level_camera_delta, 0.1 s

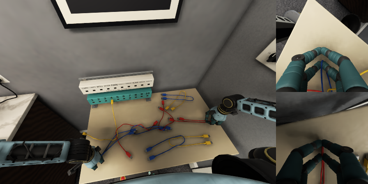R 470 643 285, 1 100 0, -5 0 -100, 0, tips 19 -6 130, 19 5 130, -19 5 131, -19 -5 131. L -215 645 72, -1 100 0, -69 0 73, 0, tips 19 3 132, 19 -6 132, -19 -5 132, -19 4 132. Base. Camera 1450, 0 77 63, 100 0 0

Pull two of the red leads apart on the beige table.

R501503497500501500501t500526483i500464471m500463469r500538469 L502503495500499500500t500471480i500540467m500539468r500461467 B500500500
